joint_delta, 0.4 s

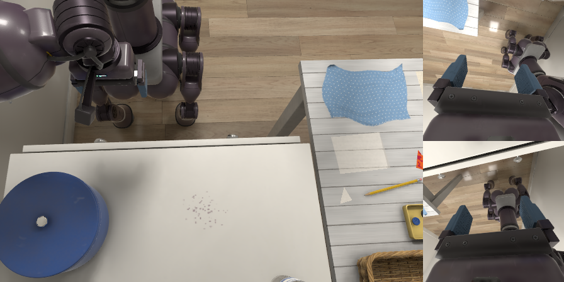R joints 124 40 -65 115 104 -97 105, 513 56 315, 0 0 -100, 0 -100 0, 94. L joints -56 77 114 130 122 -106 27, 353 467 401, 2 -1 -100, 1 -100 1, 94. Torso joints 119. Camera 804 199 848, -31 6 -95, 5 100 5

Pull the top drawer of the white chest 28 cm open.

R501500501500501499501500 L594476325542417671534500
